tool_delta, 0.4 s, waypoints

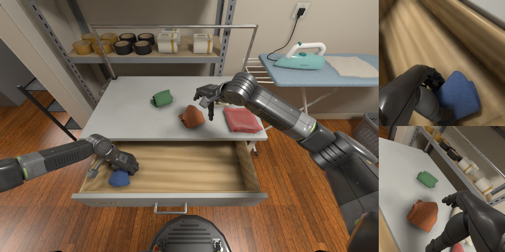R 58 427 449, -9 98 15, -49 -18 85, 96, tips 16 -12 123, 21 104 125, 4 106 125, -13 107 121, -28 104 103. L -318 699 287, -37 93 2, -93 -37 4, 60, tips 15 -9 124, 21 -84 126, 3 -84 126, -12 -84 121, -28 -86 109. Base. Head 0 49. Camera 1386, 0 77 63, 100 0 0

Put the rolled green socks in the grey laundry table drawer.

R500500500t500500500i500502500m500500500r500500500l500501500 L489508345533507466499t500500500i500500500m500500500r500499501l500500500 B500500500
